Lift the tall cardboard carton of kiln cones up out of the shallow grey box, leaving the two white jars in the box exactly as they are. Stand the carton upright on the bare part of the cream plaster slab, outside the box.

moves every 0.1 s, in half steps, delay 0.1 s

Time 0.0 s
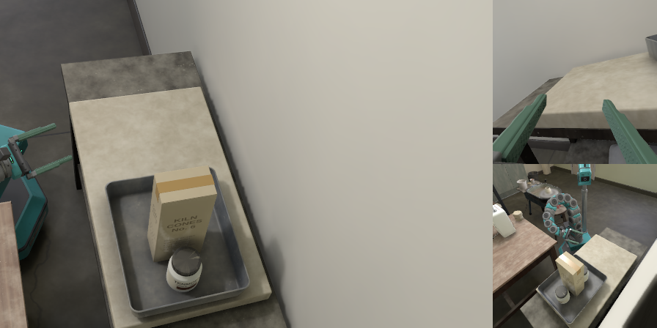C555 R444831477580507560554537424080e346793463

hold
R503496499
R504490495497500501500
R512480490495500502500
R520466483492500503500
R531450468490500502500
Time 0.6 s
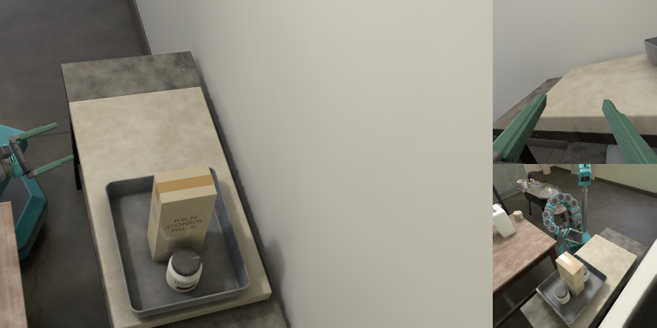C555 R446828475580510560553535423080e347791464

R542438456488502503500
R550436444488504503500
R553440437487506500500
R557448428488508497500
R561456421489510495500
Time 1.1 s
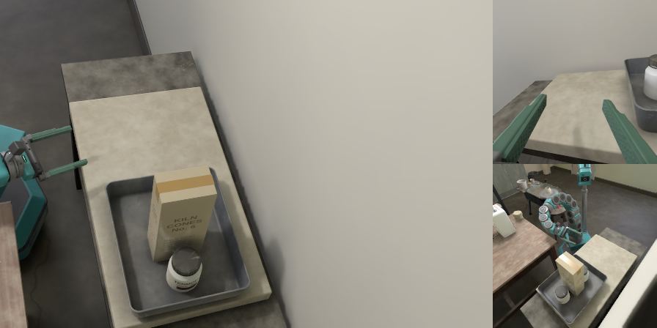C555 R457812461580519556551526418080e358781462

R561464416489512495500
R559470415491512496500
R561472412492514494500
R562476410491514491500
R560478409491514491500
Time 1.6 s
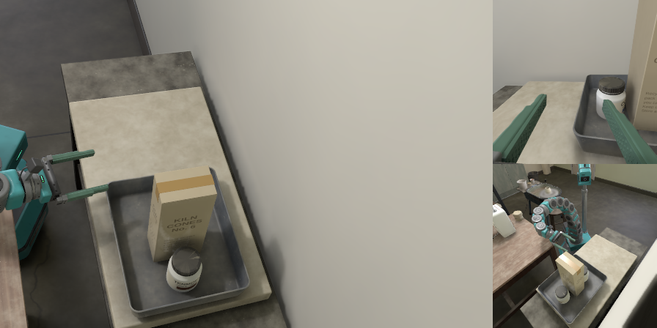C555 R474803438586521547544516412080e371779450

R561480407491516491500
R562482410491516491500
R560482414491516491500
R554486426491514491500
R545488440492514494500
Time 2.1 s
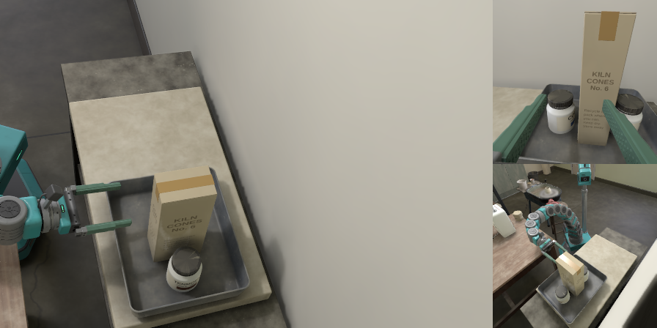C555 R490798415592519535535505406080e384783437

R534492459494512495500
R520496477495508496500
R510500489
R502498496
hold
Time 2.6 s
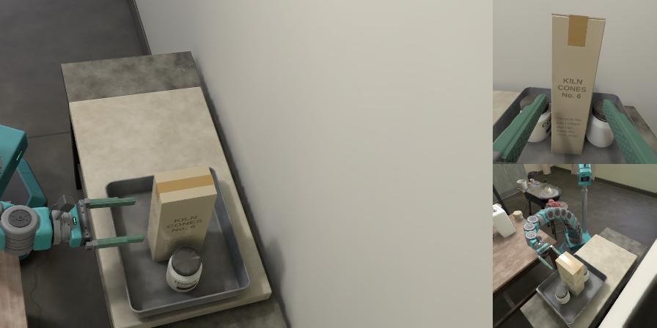C555 R497796407594518529529500404080e391785433

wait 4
R496496503
hold
hold
hold
R503500504
R510500507
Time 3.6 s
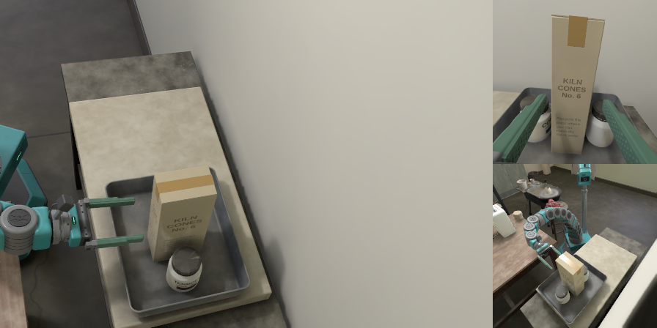C555 R496796407594518528529501404080e390785433

R520500514
R531502519
R545504522
R554506522
R560508523
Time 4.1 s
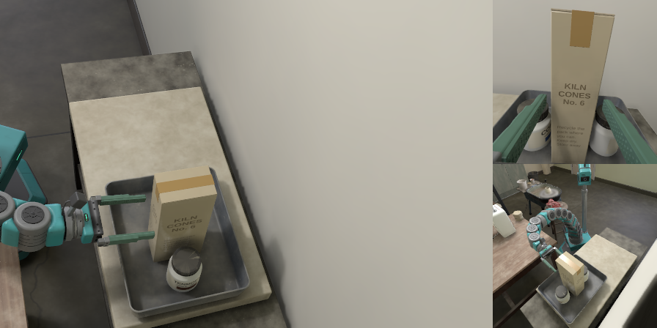C555 R504797410594518528529501404080e396785435

R560510523
R558508522
R554506517
R546506516
R534506512
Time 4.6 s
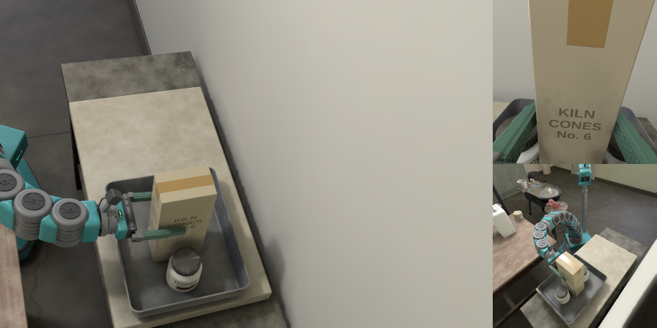C555 R520800415594518529529501404080e408788436

R522502511
R511500505
R503496504
R501496503
R499496502498500499496
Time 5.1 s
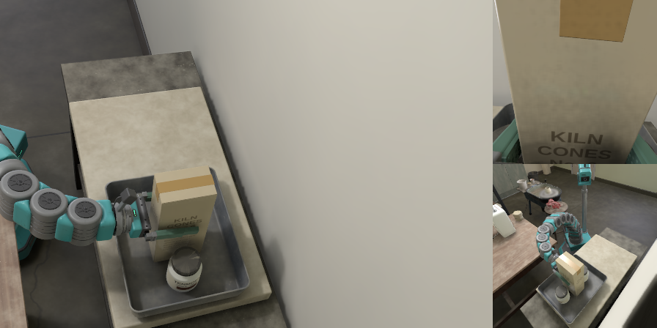C555 R526802417594518528529501404080e413789437

hold
hold
hold
R499498502500500500496
hold
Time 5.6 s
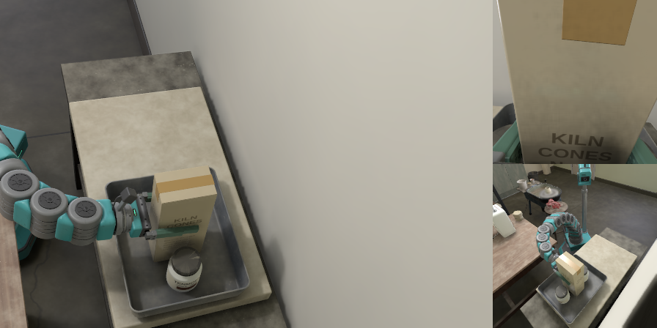C555 R526801417594518528529500404076e413789437

R499498502500500500496
hold
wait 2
R499494502
R499486502
R497470501501502498500
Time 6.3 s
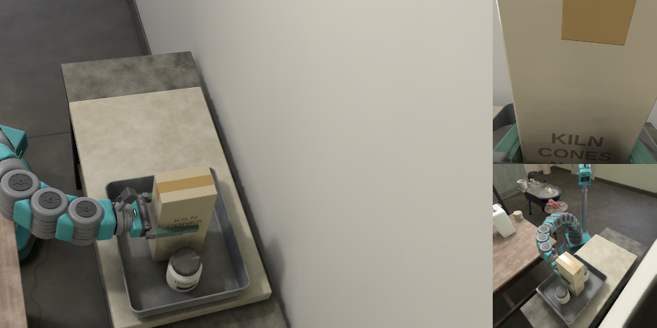C555 R526801417594518528529500404073e413789437

R496454500501504498500
R497436501500506500500
R498426499500508500500
R498418499499508497500
R499416502499508497500
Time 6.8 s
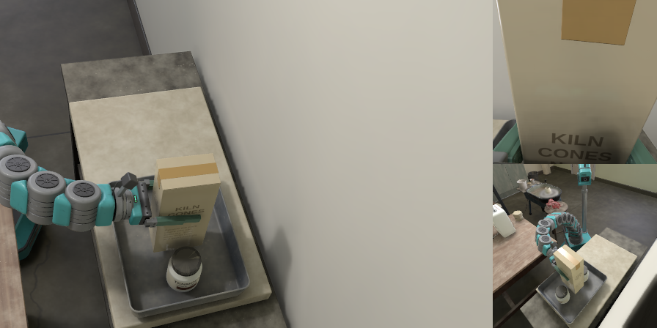C555 R526786417595518524524500403073e413785439

R500416500501508498500
R498420499501510498500
R498434499499508497500
R498450499499506497500
R499468497501504498500
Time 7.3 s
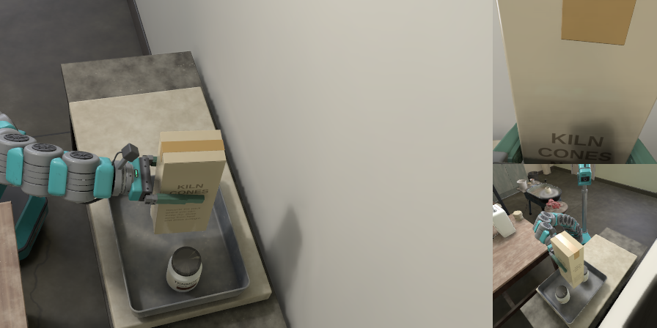C555 R526767417597518516517500401073e416782440

R497478501
hold
R499496502
hold
hold
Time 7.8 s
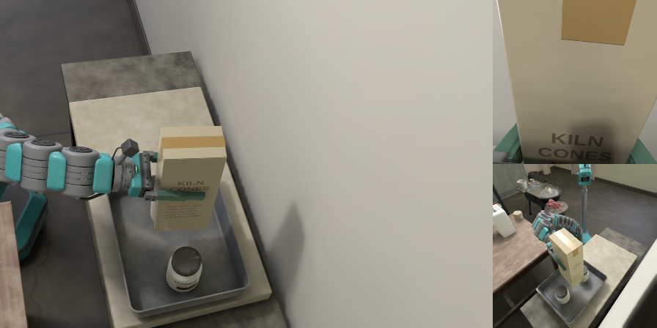C555 R526764416597517515515500401073e418783439

R496496509
R494494517
R489492532500498500500
R485490548500494500500
R482490569499490502500
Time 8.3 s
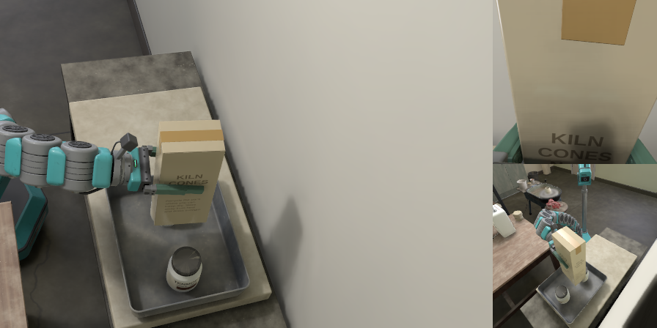C555 R525763421597517517517500401073e415780443

R478492585499486502500
R472490598498484499500
R471498601500480500500
R471498606499478502500e477480547
R471502604499476502500e484484546
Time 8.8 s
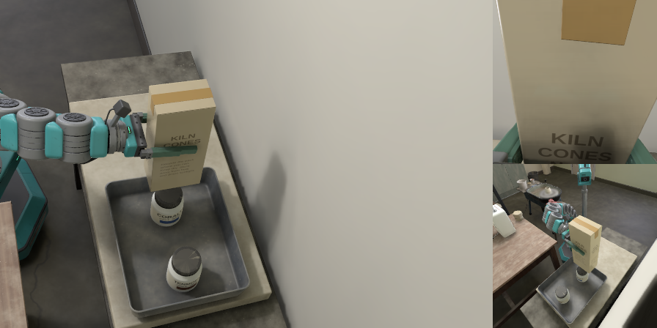C555 R519763446594517531531500405073e407772456

R470506603499476502500e483488539
R470508603499474502500
R471512606500474500500
R470514603500476500500
R471520601499476502500
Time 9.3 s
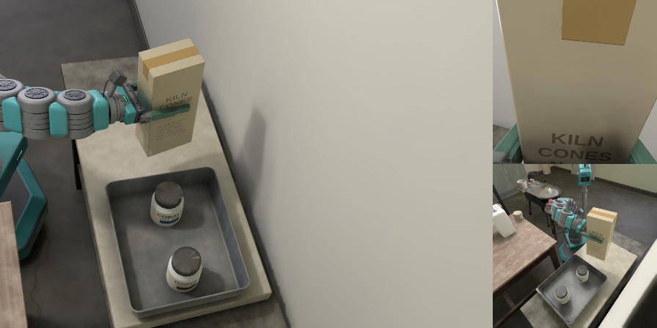C555 R512765475585516551551500414073e402769467

R472528598499478502500
R472534593499480502500
R472544589499482502500
R475556579500486500500e490506535
R479566570500488500500e490510533
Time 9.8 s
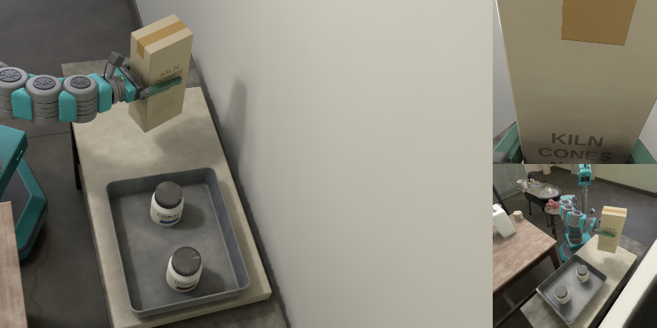C555 R505776501574517565566500425073e397769477

R484574552497492501500
R488578534496494503500
R489566522499496502500
R493552510
R496538503
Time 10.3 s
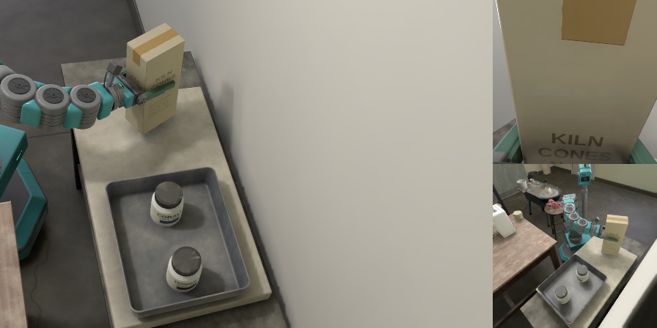C555 R502796512570517569570500429073e395773481

R498528499
R498520499
R498512499
R496504498
hold
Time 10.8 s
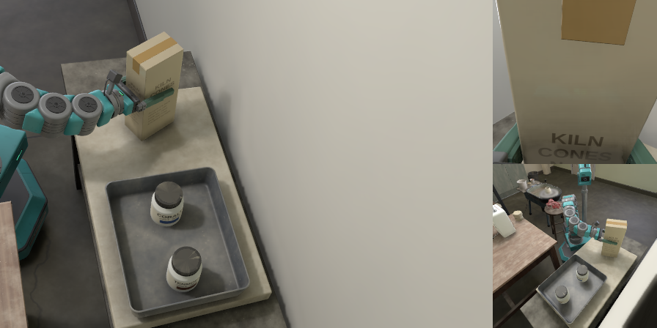C555 R502802512570517569570500429073e396775480

hold
R498502499500500500510
hold
hold
hold
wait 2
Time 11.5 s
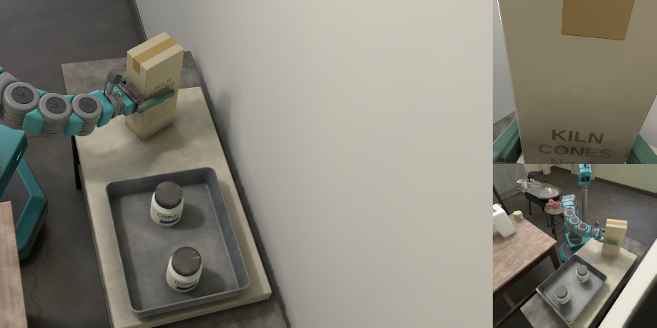C555 R502803512570517569570500429080e396775480

hold
R493496496
R487494489
R477488478
R467482466
R458472457e470490492
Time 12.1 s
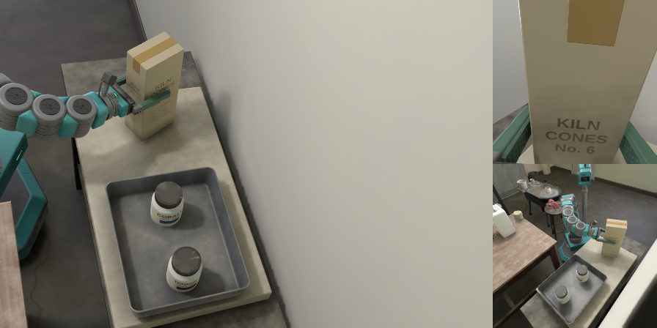C555 R498801509570517569570500429080e393775479

R453466450
R449464449
R451462449
R458464457
R467468466
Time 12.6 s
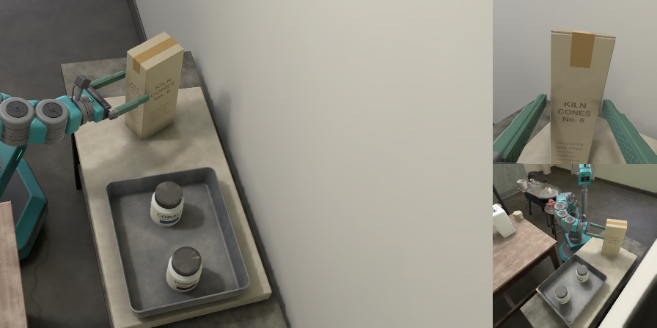C555 R485792496571517569570500428080e383772475

R477478478500498500500
R488488488
R496496494
hold
hold
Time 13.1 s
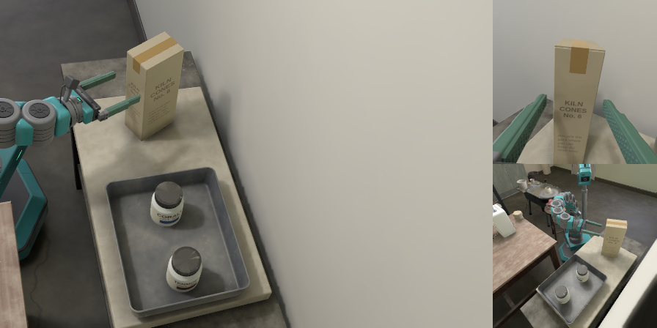C555 R481788492570517569570500429080e379771473

hold
hold
hold
R501498498
hold
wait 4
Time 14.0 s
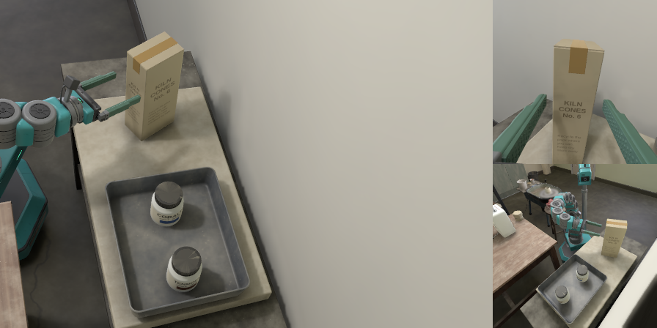C555 R481787492570517569570500429080e380771473

hold
hold
hold
hold
hold
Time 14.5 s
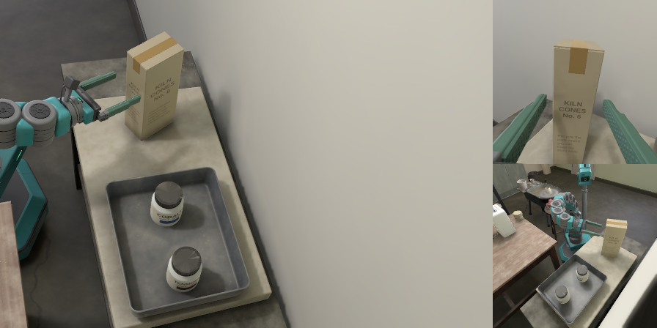C555 R481787492570517569570500429080e380771473

done
